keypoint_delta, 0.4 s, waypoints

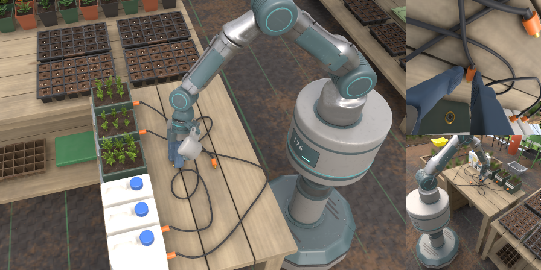R -84 1095 811, -11 93 -35, 51 -25 -82, 22. Base. Camera 1973, 0 76 65, 100 0 0

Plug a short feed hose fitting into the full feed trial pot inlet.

R508500504500499500500499500 B500500500
